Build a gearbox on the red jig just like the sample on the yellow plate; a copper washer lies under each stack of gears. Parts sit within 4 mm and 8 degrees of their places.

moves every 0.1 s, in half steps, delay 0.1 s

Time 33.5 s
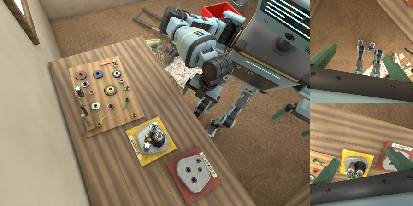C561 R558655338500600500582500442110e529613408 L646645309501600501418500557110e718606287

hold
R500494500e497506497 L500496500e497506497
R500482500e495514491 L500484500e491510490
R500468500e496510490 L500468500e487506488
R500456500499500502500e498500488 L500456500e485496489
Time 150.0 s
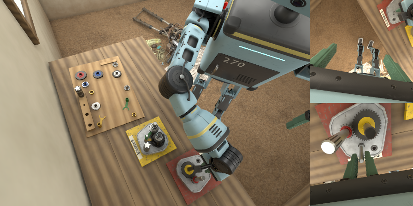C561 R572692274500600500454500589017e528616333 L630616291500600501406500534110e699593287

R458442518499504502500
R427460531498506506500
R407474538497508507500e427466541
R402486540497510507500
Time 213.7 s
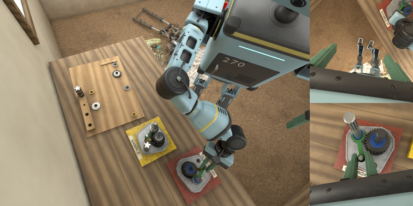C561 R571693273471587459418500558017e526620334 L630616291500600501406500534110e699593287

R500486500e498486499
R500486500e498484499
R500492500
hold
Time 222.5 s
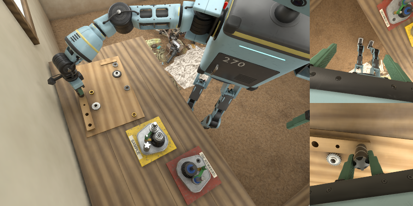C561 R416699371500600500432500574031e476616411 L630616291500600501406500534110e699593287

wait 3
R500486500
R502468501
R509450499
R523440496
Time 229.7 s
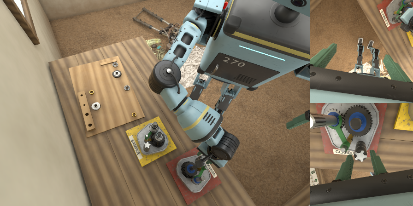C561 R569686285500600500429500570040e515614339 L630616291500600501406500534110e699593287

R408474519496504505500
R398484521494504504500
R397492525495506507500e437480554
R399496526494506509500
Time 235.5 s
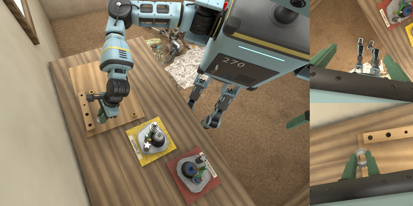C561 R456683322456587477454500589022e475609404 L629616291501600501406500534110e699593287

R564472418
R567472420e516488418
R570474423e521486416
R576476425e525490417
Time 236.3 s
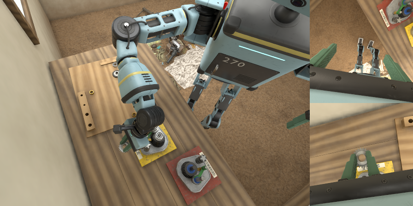C561 R485672290456587477454500589022e484605372 L629615291500600500406500534110e699593287

R593482447499498502500
R596480451
R598488456500500500500
R601488459
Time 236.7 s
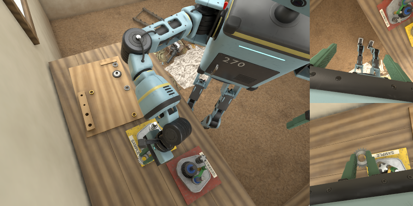C561 R508668277456587477454500589022e498604353 L629616291501600501406500534110e699593287

R601490464e563494441
R603490469e566494445
R605492471e569498448
R604496473
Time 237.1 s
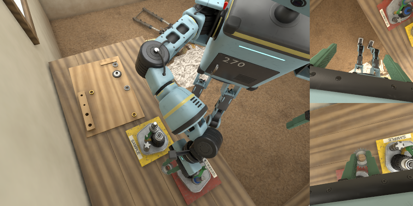C561 R528666270456587477454500589022e509604343 L629616291501600501406500534110e699593287

R603498475
R600502478
R587512482
R570516488
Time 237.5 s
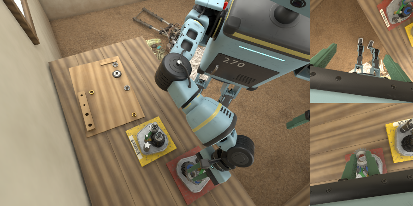C561 R554666263456587477454500589022e529606332 L630616291500600501406500534110e699593287

R542518491
R521518496
hold
R502502501
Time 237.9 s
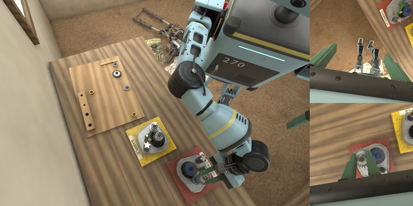C561 R562670262455587477454500589022e535608330 L630616291500600501406500534110e699593287

hold
hold
R501502498
R503508497
R503514497
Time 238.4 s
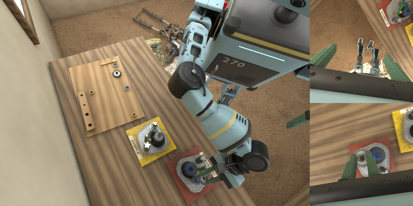C561 R562670262456587477454500589022e535609330 L629616291500600501406500534110e699593287

R502516501
R499514502
R500510500
hold
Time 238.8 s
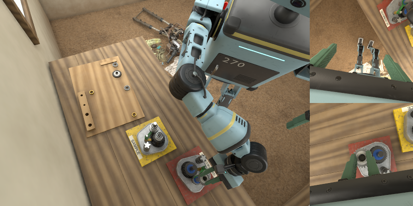C561 R562674262456587477454500589022e536610330 L630616291500600501406500534110e699593287

hold
hold
R500508500
R500522500
R500542500
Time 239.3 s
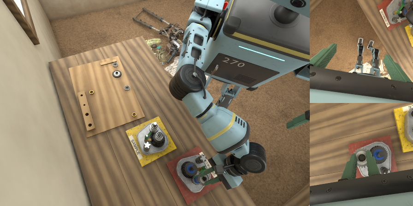C561 R562675261456587477454500589022e536611330 L630616291500600501406500534110e699593287

R500556500
R502556501
R502546501
R500530500
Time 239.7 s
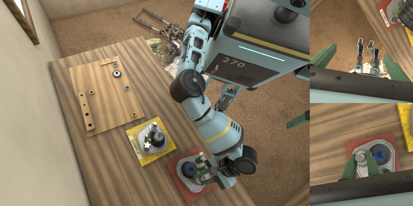C561 R562687262455586477454500589022e539619330 L629616291500600501406500534110e699593287

R500520500
hold
hold
hold
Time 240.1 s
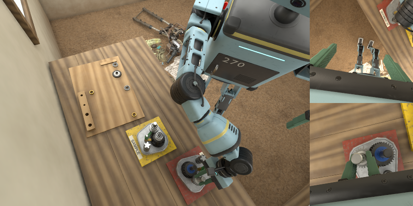C561 R562691262456587477454500589022e539620330 L629616291500600501406500534110e699593287

R500500500500500500510
R500496500500500500509
R500484500
R500466500
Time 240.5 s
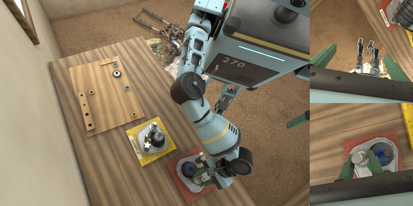C561 R562691262456587477454500589031e539620330 L630616291500600501406500534110e699593287

R500440500
R497416501
R489410511e474440506
R477416525500502500500
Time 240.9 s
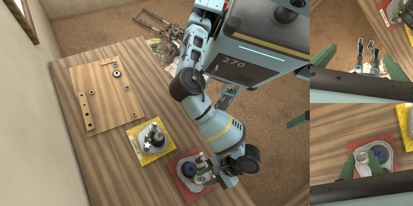C561 R562678262456587477454500589031e536613330 L630616291500600501406500534110e699593287

R456438549500508500500
R439464570502514501500
R430478577500516500500
R428492581501518498500
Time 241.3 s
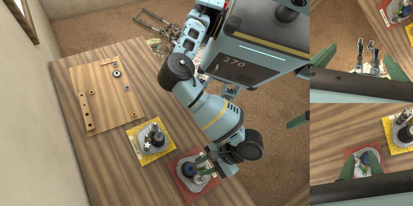C561 R554664272454586479459500591031e523603335 L630616291500600501406500534110e699593287

R429502583503520499500
R429506583502522501500
R428510585502524501500e434498555
R430514586502524501500
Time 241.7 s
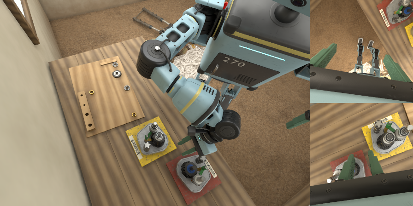C561 R538663290452587485472501596031e506602346 L630616291500600501406500534110e699593287

R430516586502524501500
R432518587502524501510
R435518586500526500500
R435518586500526500500
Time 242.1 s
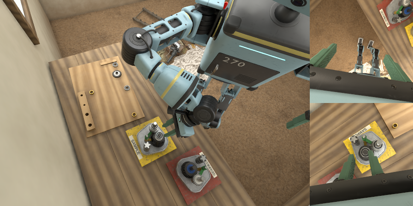C561 R523666309450587494490500599036e492604360 L630616291500600501406500534110e699593287

R436520588502526501500e456508577
R438520589502526501500e460504581
R438520587503526499500e465508585
R440522588501526498500e469510591
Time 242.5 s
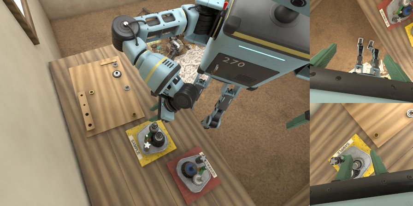C561 R509670329450587504509501600041e482606378 L629616291500600501406500534110e699593287

R442524589500526500500
R442522589501526503500
R444524589502526501500
R445528588500526500500
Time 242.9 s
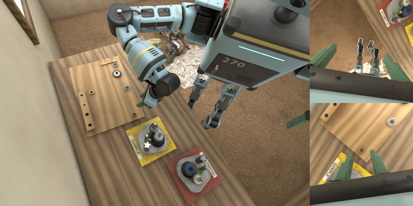C561 R495675348452587514529500596041e476608399 L629616291500600501406500534110e699593287

R446528590500524500500
R448528591500522500500
R448528591500522500500
R448530589500522500500
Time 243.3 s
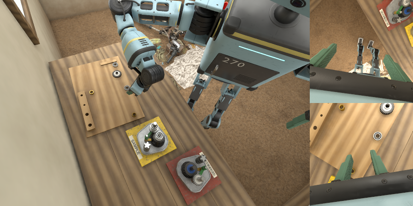C561 R482682371456587524548500588041e477611427 L629616291500600501406500534110e699593287

R450532590502520501500
R450532590502518501500
R453534589500518500500e529500577
R453536589500516500500e532498569
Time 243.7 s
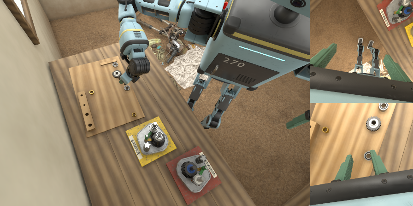C561 R472688388460587530559500580041e481611441 L630616291500600501406500534110e699593287

R454538587500512500500e533496563
R458540582499508502500
R465540570499504502500
R473536551
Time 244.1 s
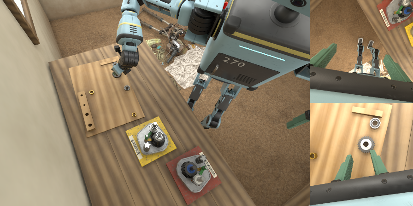C561 R462697408463587534567500574041e488610455 L630616291500600501406500534110e699593287

R483532532
R492522514500500500500
R498512506
hold
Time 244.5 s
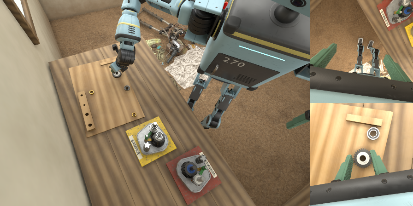C561 R458704416463587534568500574041e490609457 L629616291500600501406500534110e699593287

hold
hold
R499506497
R500514496
R502522496
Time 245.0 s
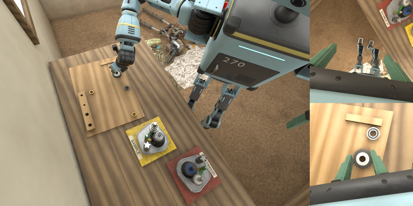C561 R458705416463587534568500574041e489609456 L630616291500600501406500534110e699593287

R503526499
R501522498
R500514500
hold
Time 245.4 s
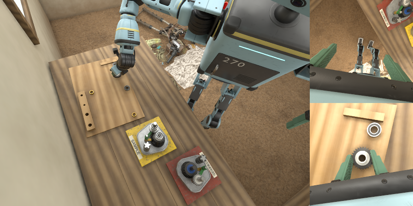C561 R458710415463587534568500574041e487610452 L629616291500600501406500534110e699593287

R502502501
R502500501500500500460
R500500500
hold
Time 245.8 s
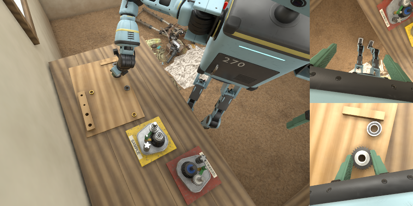C561 R458711415463587534567500574039e486610452 L630616291500600501406500534110e699593287

hold
hold
hold
R500486496
R498472484
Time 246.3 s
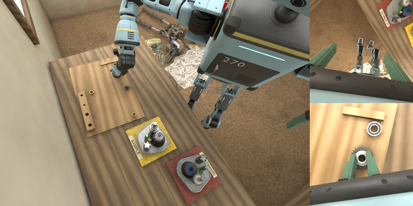C561 R458711415463586534567500574022e486610452 L630616291500600501406500534110e699593287

R493464454500498500500
R488460424500494500500
R485464403500490500500
R487470395500486500500
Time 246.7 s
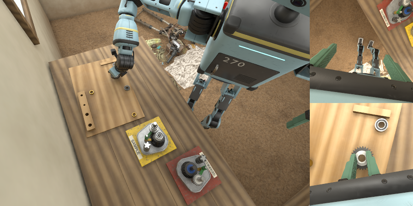C561 R457703403462587532565500576022e483610446 L630616291500600501406500534110e699593287

R490476392500484500500
R491478390500482500500
R493480389499480502500
R498480389499478502500
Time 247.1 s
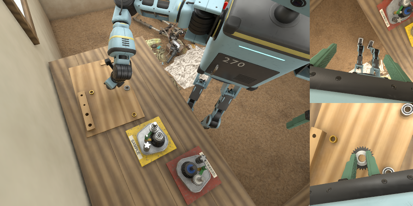C561 R454698382459587528557500582022e479612433 L629616291501600501406500534110e699593287

R500482390500478500500
R502482389500478500500e491498412
R510482392500478500500
R514480391499476502500
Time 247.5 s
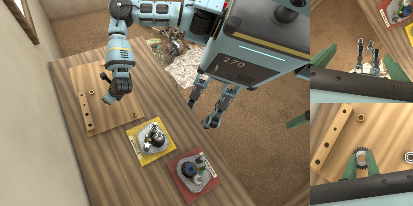C561 R454694358455587521542500591022e476612415 L629616291501600501406500534110e699593287

R522482392500474500500
R529480393500474500500
R536480396499476502500
R543478399497476501500e516492424
